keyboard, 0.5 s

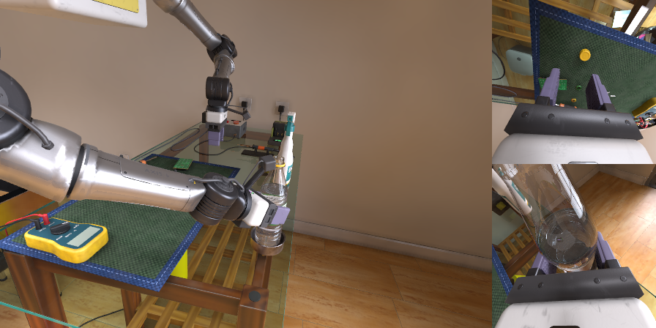R 84 313 501, 73 41 55, 60 0 -80, 59. L -84 274 860, 0 100 0, -13 0 -99, 46. Base. Camera 421, 3 38 92, 100 -8 0

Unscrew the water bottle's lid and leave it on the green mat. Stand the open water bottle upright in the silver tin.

R> f12 x6
